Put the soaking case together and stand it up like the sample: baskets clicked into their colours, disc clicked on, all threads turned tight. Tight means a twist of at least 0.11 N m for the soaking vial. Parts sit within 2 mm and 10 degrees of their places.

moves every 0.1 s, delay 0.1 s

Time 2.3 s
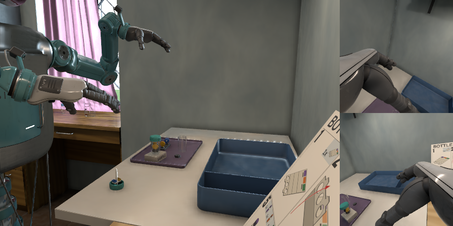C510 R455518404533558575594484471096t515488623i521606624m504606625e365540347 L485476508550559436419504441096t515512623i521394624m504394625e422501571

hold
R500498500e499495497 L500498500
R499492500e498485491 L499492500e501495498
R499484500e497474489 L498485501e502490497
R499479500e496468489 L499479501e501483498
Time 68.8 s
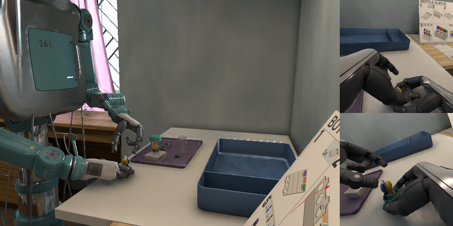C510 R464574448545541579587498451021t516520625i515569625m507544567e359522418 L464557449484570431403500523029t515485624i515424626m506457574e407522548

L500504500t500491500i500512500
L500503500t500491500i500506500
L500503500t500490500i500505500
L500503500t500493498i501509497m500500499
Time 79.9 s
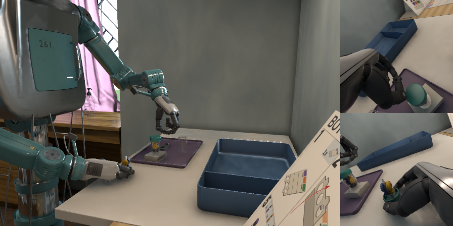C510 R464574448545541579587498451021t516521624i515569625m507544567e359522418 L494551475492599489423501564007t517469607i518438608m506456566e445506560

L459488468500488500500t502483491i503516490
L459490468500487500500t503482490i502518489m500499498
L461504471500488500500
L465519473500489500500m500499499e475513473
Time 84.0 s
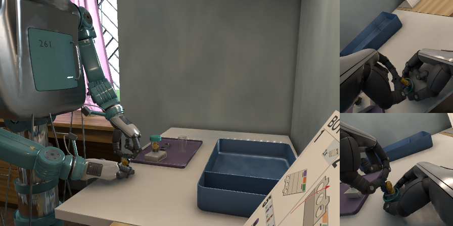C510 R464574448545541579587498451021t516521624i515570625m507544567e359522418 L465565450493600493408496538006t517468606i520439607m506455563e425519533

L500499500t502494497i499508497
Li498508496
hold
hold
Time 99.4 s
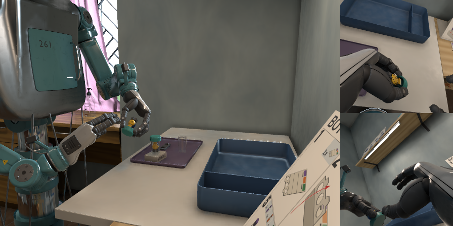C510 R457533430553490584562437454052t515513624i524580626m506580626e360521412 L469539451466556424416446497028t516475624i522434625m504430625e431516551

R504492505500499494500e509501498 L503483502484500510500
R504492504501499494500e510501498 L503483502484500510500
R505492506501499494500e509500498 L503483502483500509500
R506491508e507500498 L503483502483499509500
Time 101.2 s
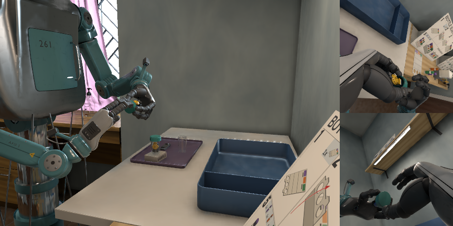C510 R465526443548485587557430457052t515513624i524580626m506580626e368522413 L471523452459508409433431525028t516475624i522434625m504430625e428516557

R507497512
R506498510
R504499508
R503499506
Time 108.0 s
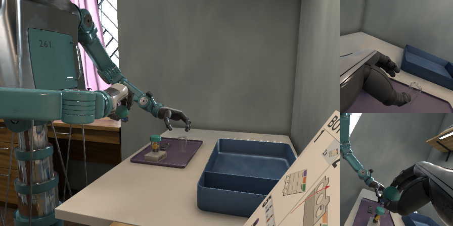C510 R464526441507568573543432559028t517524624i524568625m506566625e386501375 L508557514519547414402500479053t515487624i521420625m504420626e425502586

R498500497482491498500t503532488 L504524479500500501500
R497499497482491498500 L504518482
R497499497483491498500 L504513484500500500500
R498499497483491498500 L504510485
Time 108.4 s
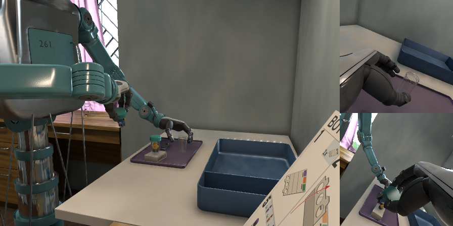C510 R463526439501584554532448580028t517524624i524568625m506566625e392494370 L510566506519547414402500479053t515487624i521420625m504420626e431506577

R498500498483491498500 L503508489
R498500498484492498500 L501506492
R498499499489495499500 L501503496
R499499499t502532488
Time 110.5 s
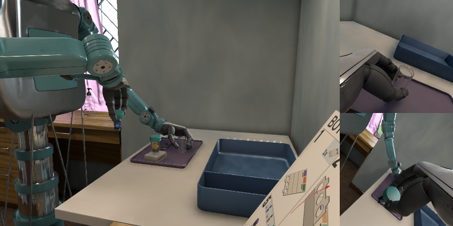C510 R462526437498595531520470593028t515524624i524567625m506566625e397488369 L511569501519547414402500479026t515475624i521434625m504433625e432508573

R499500500496498499500 L500498500i499523492m500512496
R498500499490494498500 L500493500
R498500499485492498500 L498484497t503467487
R497500498483491498500 L494473491499501500500
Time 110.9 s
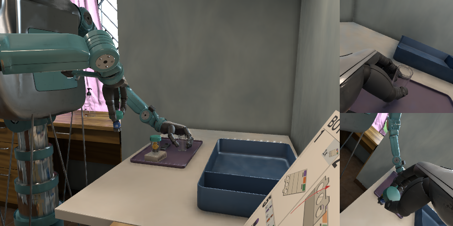C510 R461527436498598519513481597028t515524624i524567625m506566625e400486369 L511566501519547414402500479026t515474624i521434625m504433625e428509574

R497501498484492498500 L490463486499502500500e453523480
R497501498487494498500 L486456484500503500500
R498500499492496499500 L484453484
L483453481500502499500
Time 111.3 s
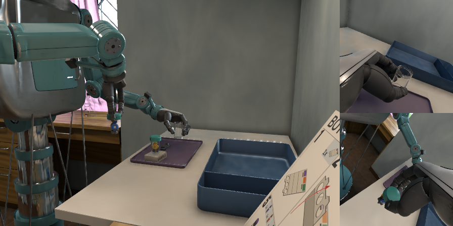C510 R460527435500600501503499600028t515524624i524567625m506566625e405482369 L505549494516547413402499482025t515474624i522434626m504433625e410518564

L479462475500503500500
L474477467500504500500
L469490460500505500500e486504486
L466498457500506500500e492501495
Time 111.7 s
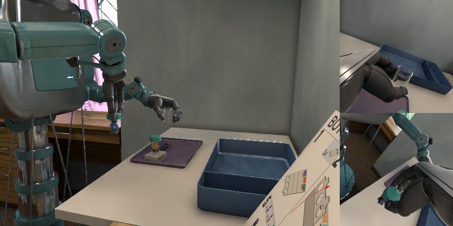C510 R460527435500600500503500600028t515524624i524567625m506566625e405482369 L494538481511547413401500487025t515474624i522434626m504433625e401521555

L465501457499506500500e495500498
L465502457499506500500e496501496
L465503458500506500500e494502490
L466506459500506500500
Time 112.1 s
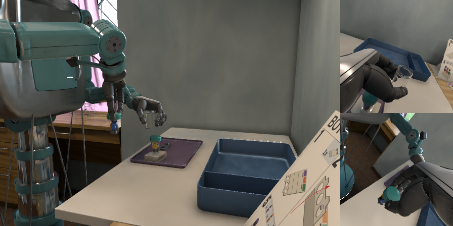C510 R460527435500600500503500600028t515524624i524567625m506566625e405482369 L479539463504547412400500495025t515474624i522434626m504433625e399521552

L470516463500505500500
L476532470500504500500
R501504502 L480543476500504500500
R503510506 L483548479499503500500
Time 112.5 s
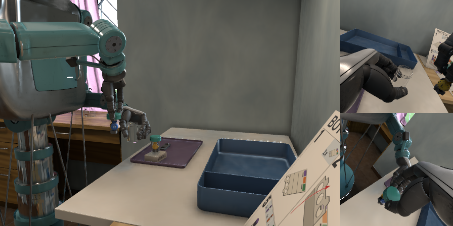C510 R460527435500600500503500600028t515524624i524567625m506566625e405482370 L468550449498547412400500502025t515474624i522434626m504433625e395522545

R504518511 L485546482500502500500
R505526515 L487540485500502500500
R504529515 L492529490
R503526511 L496519495
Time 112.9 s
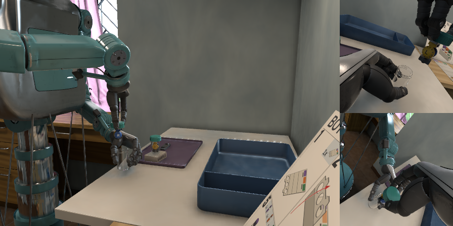C510 R462537440500600500503500600028t515524624i524567625m506566625e408487375 L463567443496547412400500504025t515474624i522434626m504433625e398522539

R501519505 L499511499
R500514502 L500507500
R500508500 L500505500
hold
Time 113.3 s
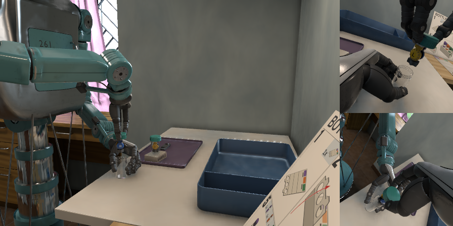C510 R463544442500600500503500600028t515524624i524567625m506566625e408490377 L463571443496546412400500504026t515474624i522434626m504433625e399522538

R500501500
hold
hold
R501505500
R502510501501500501500
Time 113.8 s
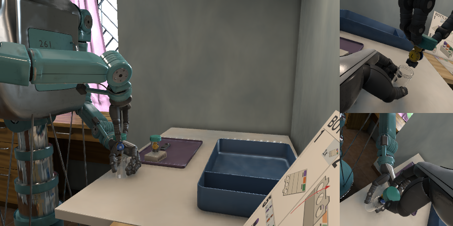C510 R463545442500600500503500600028t515524624i524567625m506566625e408490377 L463571443496547412400500504026t515474624i522434626m504433625e399522538

R502514501
R502516501501500501500
R501518500t504532489i497482494 L500501501
R500519500
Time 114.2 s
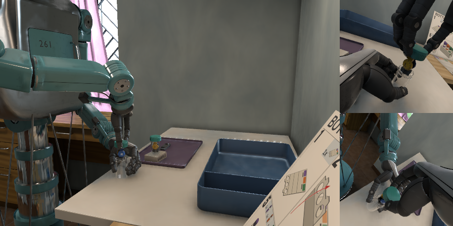C510 R463551442498600502503498600028t515524624i524567625m506566625e408492380 L463571443496547412400500504026t515474624i522434626m504433625e399522538

R499517500
R500513500
R500509500
R500507500
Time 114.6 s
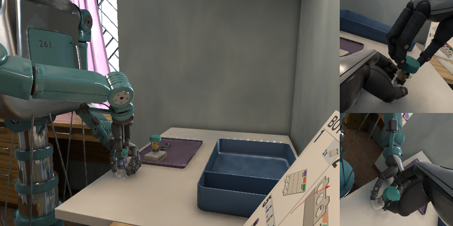C510 R463557442498600502503498600028t516524624i524567625m506566625e407494382 L463571443496547412400500504026t515474624i522434626m504433625e399522538

R501506500
R501506499500498500500
R501504500500486500500
R500503501500472499500
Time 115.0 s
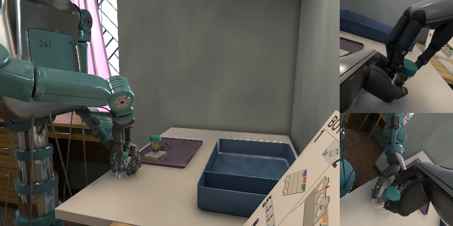C510 R463559442499600502495498600028t517524624i524567625m506565625e409495384 L463571443496547412400500504026t515474624i522434626m504433625e399522538

R499503501500465499500
R499503501500464500500
R498503501500464500500t501533488m500486494
R498503500501464500500
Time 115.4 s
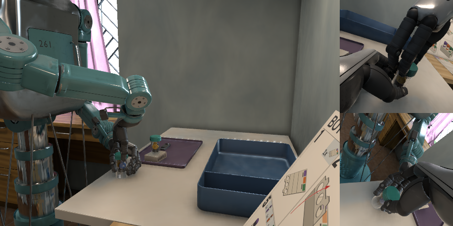C510 R463559443499600502448498585028t518523624i523567625m506564625e420491393 L463571443496547412400500504026t515474624i522434626m504433625e399522538

R497503499500464500500
R497503499500464500500
R498503498500464499500t499533488
R499503497500464499500
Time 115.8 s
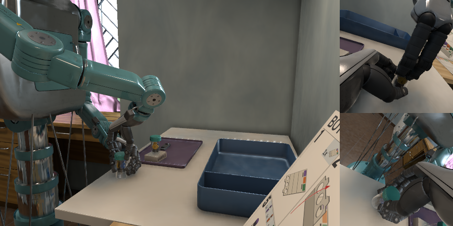C510 R462559443499600502413498548028t517523624i523567625m506565625e428488405 L463571443496547412400500504026t515474624i522434626m504433625e399522538

R500503496500464499500
R501500498500464499500
R501500499499464499500
R502500499499465499500
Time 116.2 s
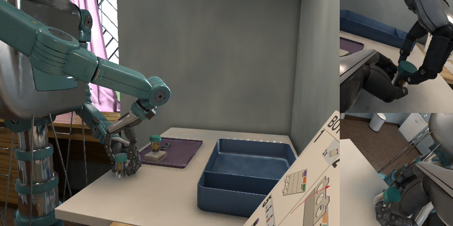C510 R462560442499600502400499498029t512523624i524568625m506567625e432485415 L463571443496547412400500504026t515474624i522434626m504433625e399522538

R502500500500465500500t506533489
R502500500500467500500 Lt504467488i498524491m501512495
R501501500500479499500
R499502501t507534488
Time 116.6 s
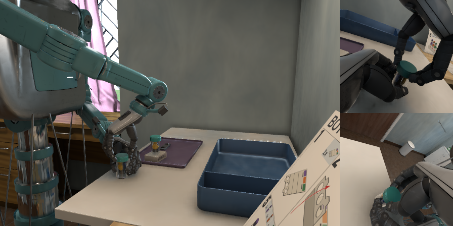C510 R463560442499600502410500456030t512523624i524568625m506567625e433483419 L463571443496547412400500504025t517474624i520434626m504433625e399522538

R499503500
R499504500
Lt502467488i501523491
hold
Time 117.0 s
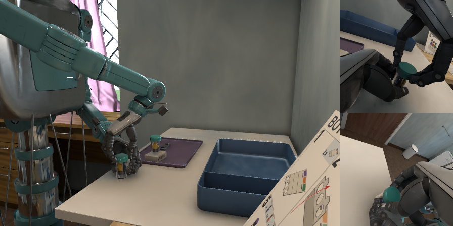C510 R462560442499600502411499455030t513522624i524568625m506567625e433484419 L463571443496547412400500504026t516474624i520434626m505433625e399522538

hold
Rt507534488
R501502500e504493502
Re507486503
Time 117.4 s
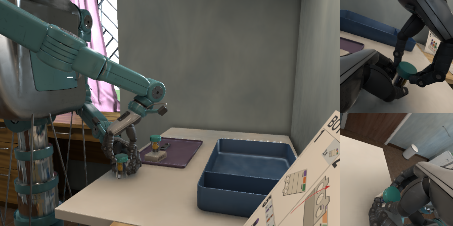C510 R462560442499600502411499455030t513522624i524568625m506567625e433483419 L463571443496547412400500504025t516474624i522434626m505433625e399522538

Re509484504
Re508485504
Re508486506
Rt507534488i497481494e507486507
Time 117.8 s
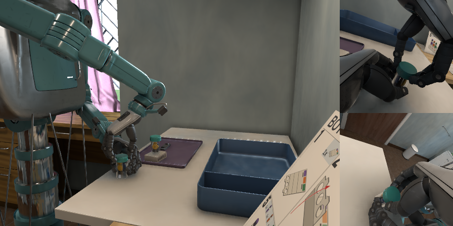C510 R462560442499600501411499455030t514522624i524568625m506567625e437476420 L463571443496547412400500504025t516474624i522434626m505433625e399522538

Re506487509
R501502500500515500500
R501502500500537500500
R501503500500552501500e496506481
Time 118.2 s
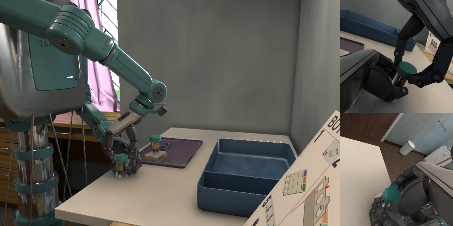C510 R462560442499600501403499477030t515522624i524568625m506566625e438473421 L463571443496547412400500504025t516474624i522434626m505433625e399522538

R501502499500557501500
R501502499499558501500
R501502499499559501500
R501502499500559501500
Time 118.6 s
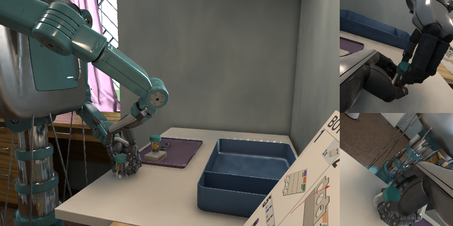C510 R463561443499600501417499555030t515522624i524568625m506566625e435473405 L463571443496547412400500504025t516474624i522434626m505433625e399522538

R501502499500558501500 Lt503467487i497524490
R501502499500558501500
R501502499500558501500
R500502499500558501500e486480468 Li501523491
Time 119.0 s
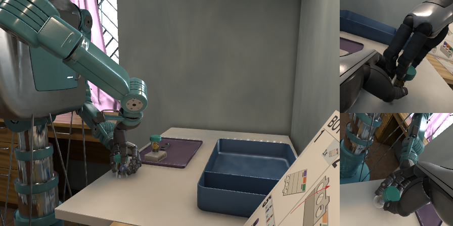C510 R463561442499600500484499599030t516522624i524568625m506566625e427469384 L463570443496546412400500505025t515474624i518434625m505433625e399522538

R500502500500557501500
R500502500501548501500
R500501500501533500500
R500501500501522500500
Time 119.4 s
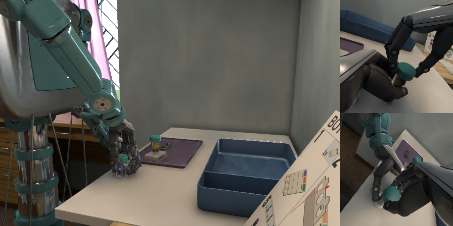C510 R463561442499600501548499588030t516522624i523568625m506565625e430456384 L463571443496547412400500505025t515474624i520434625m505433625e399522539

R500501500501518501500e504494505
R500502500500518501500m500487495e500501500
R500502500500518500500
R500501500500518500500
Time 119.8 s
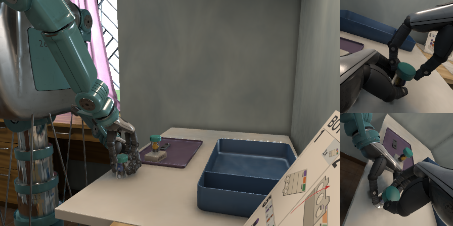C510 R463561442499600502569499573030t516522624i523568625m506566625e431454385 L463571443496547412400500505025t515474624i520434625m505433625e399522539

R501501501500530501500e498510499
R501502501500546501500e490527491
R500502499499555501500t503535487e481547488
R500502498499558501500e482554497
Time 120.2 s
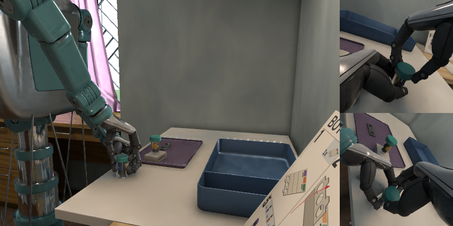C510 R464561442499600502597500524030t516522624i523568625m506566625e428464382 L463570443496547412400500504025t516474624i520434625m505433625e399522539

R499502498499558502500
R499502499499558501500e500538527
R500502499499558501500
R499502499499558501500e503530537 Lt502468488
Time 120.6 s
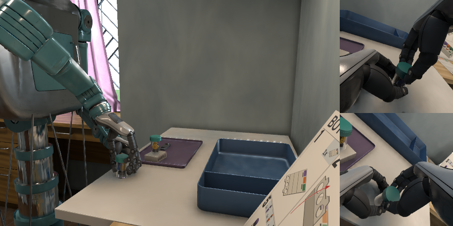C510 R463561441498600502583503445030t515522624i523568625m506566625e426480391 L463571443496547412400500504025t516474624i520434625m505433625e399522539

R499502499499558501500
R499502500498557501500
R499502500499540501500e500515527
R499502500499517500500
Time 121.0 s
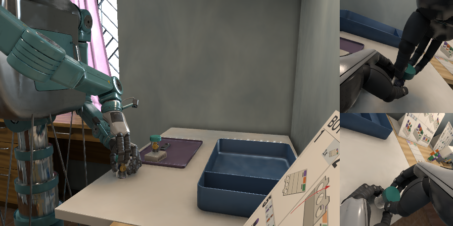C510 R463561441498600502525502403030t515522624i523568625m506566625e426490404 L463571443496547412400500504025t516474624i520434625m505433625e399522538

hold
R500502499500501500500
hold
Rt503522494i499488496m500492497
Rt500504500i500498500m500498500 Lt501468488
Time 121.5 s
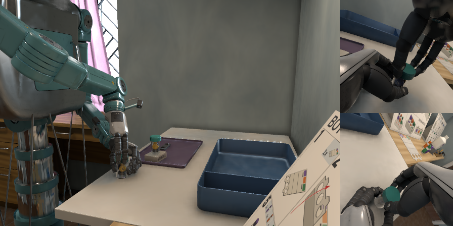C510 R463561441499600501522502403030t515522624i524568625m506566625e426490405 L463571443496547412400500504025t516474624i520434625m505433625e399522538

Rt500499500i500501500m500501500
Rt500499500i499502500m500502500
Rt500500499i499503500m500502500
Rt501499500i500503500m500503500
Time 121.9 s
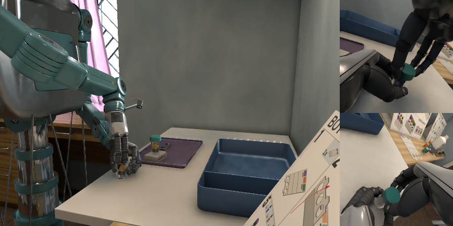C510 R463561441498600501522502402035t514518624i523569625m506568625e426490405 L463571443496547412400500504025t515474624i520434625m505433625e399522538

Rt501496500i500507500m500509500
R500500500t501495500i500507500m500509500
Rt501496500
Rt501500500i500503500
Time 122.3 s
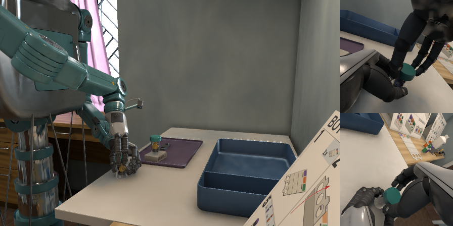C510 R463561441499600502522502402048t515514624i523577625m506577625e426490405 L463571443496547412400500504025t515474624i520434625m505433625e399522538

R500499501500497500500
R500495502499490499500t500502500
R500494502499479498500
R500496501499462499500e502483477
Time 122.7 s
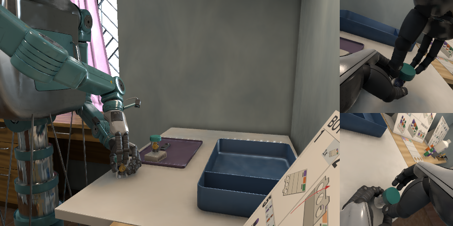C510 R463560442500600500536500407048t515515624i523578625m506578625e426488403 L463571443496547412400500504025t515474624i520434625m505433625e399522538

R500499500500449500500e502476468
R500500500500444500500
R500500500500443500500e497470464
R500500500501443500500
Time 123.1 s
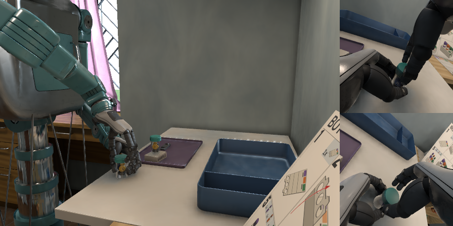C510 R463560442500600499591500459047t515515624i523578625m506578625e427477389 L463571443496547412400500504025t515474624i520434625m505433625e399522538

R500500500501443501500
R500500500501443501500e485480468
R500500500501443500500e487482475
R501500500501443500500
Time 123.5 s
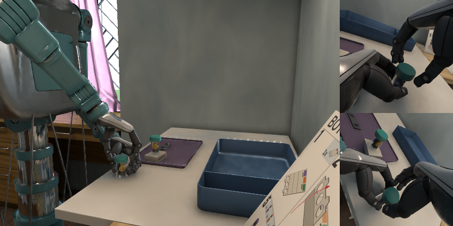C510 R462560442500600499592501540047t515515624i523578625m506578625e422468377 L463571443496547412400500504025t515474624i520434625m505433625e399522539

R502499501501443500500
R503499501501443500500
R503499500501443500500e528473536
R502498500501443500500e521492533
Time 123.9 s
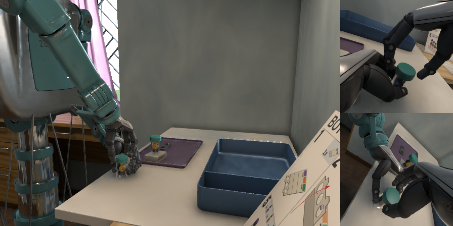C510 R463559443501600501532499595047t515515624i523578625m506578625e431454385 L463571443496547412400500504025t515474624i520434625m505433625e399522538

R500499500500443501500e514509528
R500500500499443501500e509523525
R500501500499443500500e506531526
R501501500499444500500e505534531
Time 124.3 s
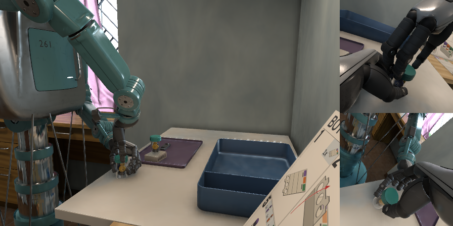C510 R462559442500600501460499592047t515515624i523578625m506578625e435458393 L463571443496547412400500504025t515474624i520434625m505433625e399522538

R501501501499444500500e504533537
R501501501499444500500e503529541
R500500501499443500500e501524541
R500500502499443500500e499520536
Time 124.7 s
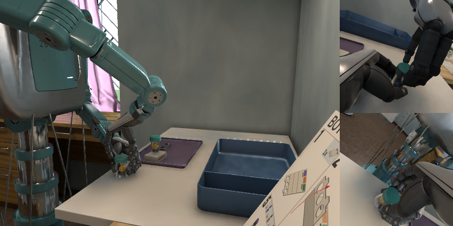C510 R462559442500600500403500523047t515515624i523578625m506578625e437473411 L463571443496547412400500504025t515474624i520434625m505433625e399522538

R500502502500449500500e497516527
R500505502500463500500
R501505502500478500500e497508511
hold
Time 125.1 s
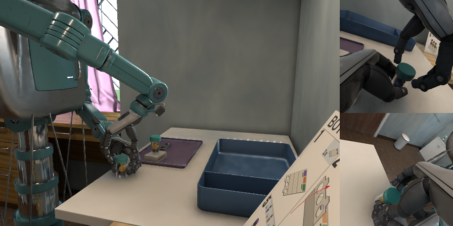C510 R462561442499600500406500467047t515515624i523578625m506578625e436478419 L463571443496547412400500504025t515474624i520434625m505433625e399522538

R500502501
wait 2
Rt500502500i501499500m500498500
Rt500505500i501495500m500495500
hold
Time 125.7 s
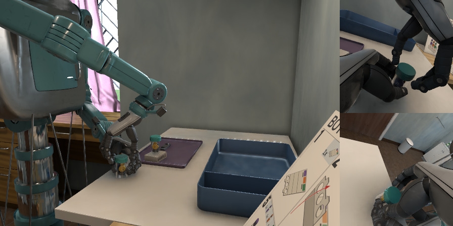C510 R462561442500600500406500466046t515516624i524578625m506577625e436479419 L463571443496547412400500504025t515474624i520434625m505433625e399522538

Rt500505500i500495500m500495500
Rt500504500i500495500m500495500
Rt500504500i500495500m500495500
Rt500499500i500495500m500495500
